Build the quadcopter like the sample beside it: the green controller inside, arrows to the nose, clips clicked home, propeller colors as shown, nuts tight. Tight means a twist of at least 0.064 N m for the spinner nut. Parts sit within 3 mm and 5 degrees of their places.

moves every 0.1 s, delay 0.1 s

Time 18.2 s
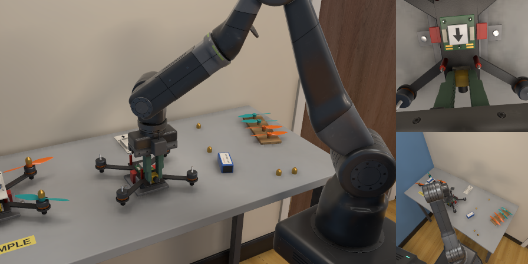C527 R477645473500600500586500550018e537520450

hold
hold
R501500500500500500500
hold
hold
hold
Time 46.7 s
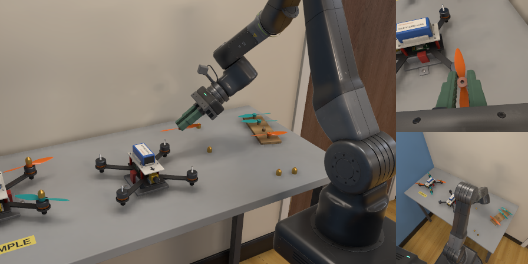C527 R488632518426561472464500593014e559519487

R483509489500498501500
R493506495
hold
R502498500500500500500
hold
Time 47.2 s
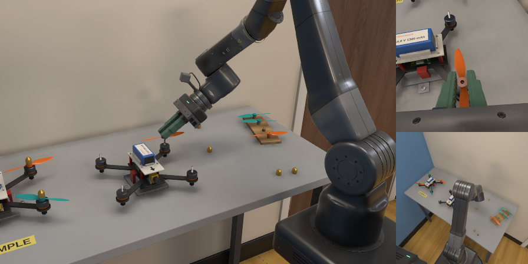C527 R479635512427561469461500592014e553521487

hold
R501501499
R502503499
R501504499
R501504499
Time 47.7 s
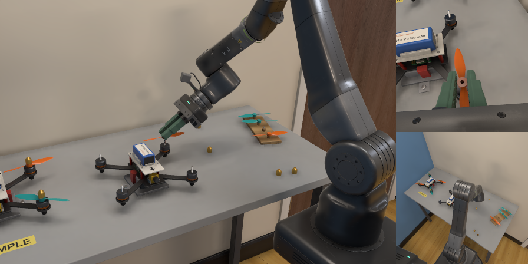C527 R479636512427561469461500592014e553522488

R501504499
R501504500
R501505500
R501505499
R501504499
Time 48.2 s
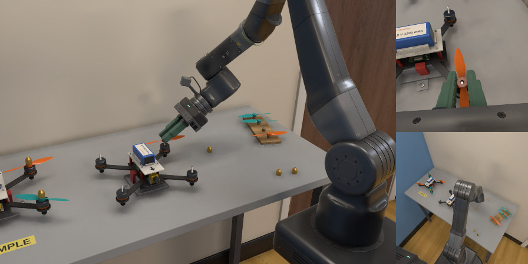C527 R479639513427561469461500592014e551523490

R501504499
R501504500
R501504500
hold
hold
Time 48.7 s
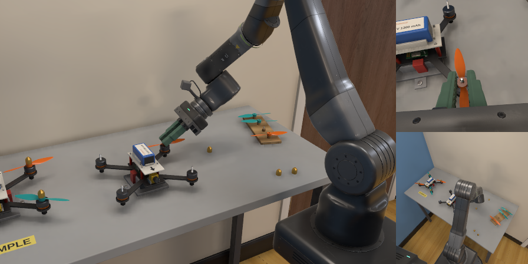C527 R479641512427561469461500592014e550524491

R500501499500500500520
hold
hold
hold
hold
hold
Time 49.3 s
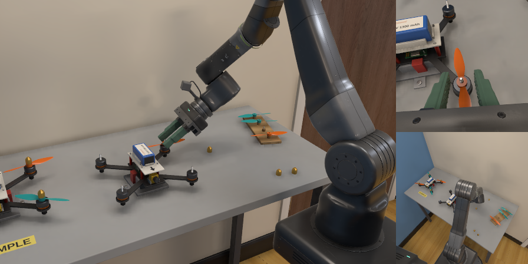C527 R479642513427560469461500592034e550525491

R501498499
R501493500
R503487501
R511485508500502500500
R522486517500504500500
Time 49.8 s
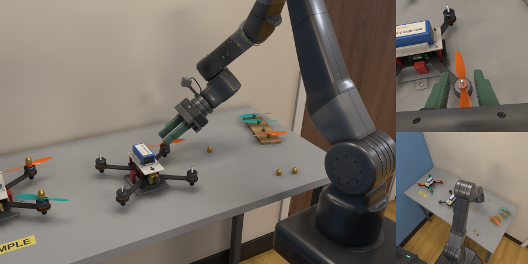C527 R480638513426560469461500592034e552523490

R534490526500506500500
R542494533500507500500
R546497536500508500500
R546499536500508500500
R545500536500508500500
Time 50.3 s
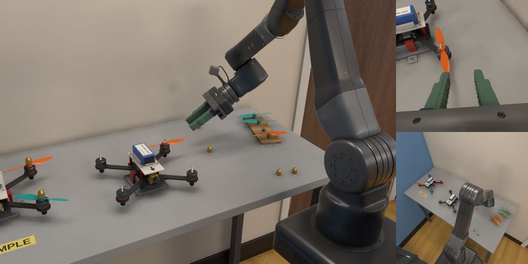C527 R500634530423560479474500596034e564520493

R545502536500508500500
R546503535500508500500
R546503536500508499500
R545504536501508499500
R544505535501508500500
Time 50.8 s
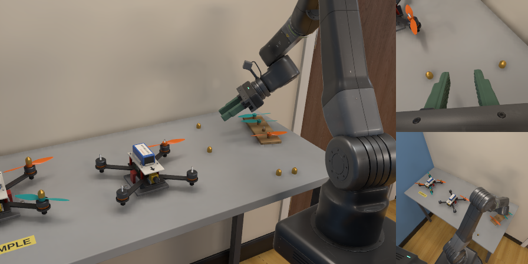C527 R525636551421561491488500599034e576522502

R545506535500508500500
R545507535500507500500
R540507531500506500500
R534507526500505500500
R525506519501504500500
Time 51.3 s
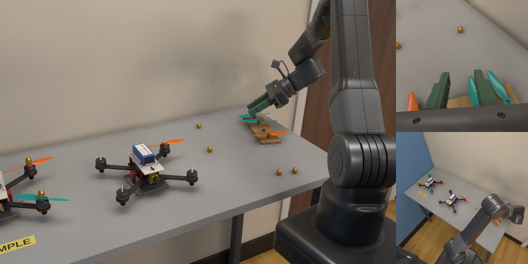C527 R548640570420560501501501600034e589528512

R517505513
R508503505
hold
hold
hold
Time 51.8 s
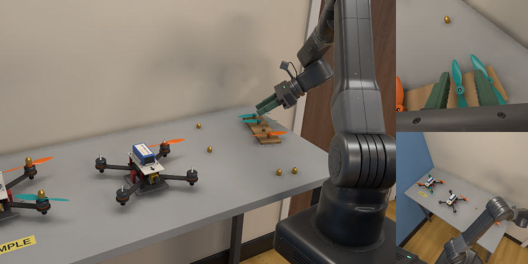C527 R555642575420560503504500600034e593532516

R500506497
R500513495
R501515495
R501512496
R500508498
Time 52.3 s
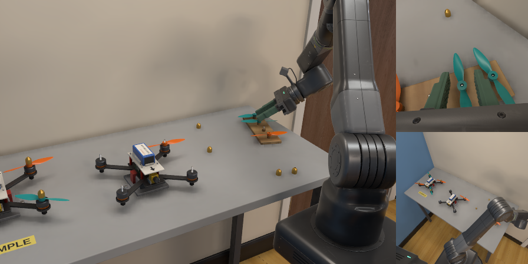C527 R555647574420560503504500600034e593534519

R499504499
hold
R500500499
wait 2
R500499498500500500476
hold
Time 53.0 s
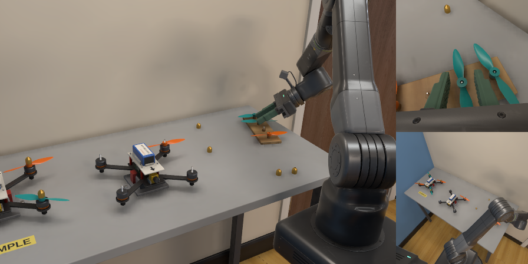C527 R555649574420560503504500600034e593535520

hold
R499499499
hold
hold
R500498499500500499495
R500492499
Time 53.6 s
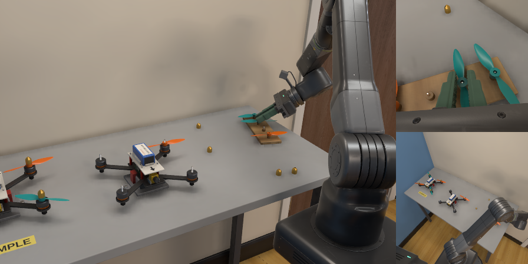C527 R555649574420560503504500600014e593535520

R499486497500500500500
R493481488500499500500
R486478476500497500500
R478479463500495500500
R473482454500494500500
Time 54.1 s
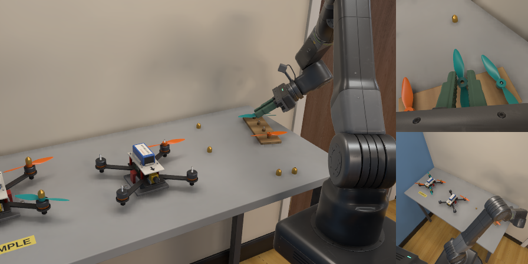C527 R552642569421561502502500600014e591529513

R470486449500493500500
R469488448500492500500
R469490448499492501500
R470492447499492501500
R470493448500492500500
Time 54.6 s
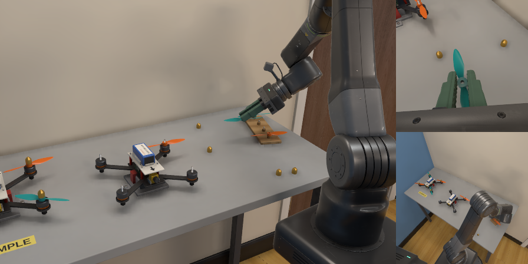C527 R536634542421561491489500599014e583518497

R469494448500492500500
R469495447500492500500
R470496448500493500500
R470497448500493500500
R470498448500492501500
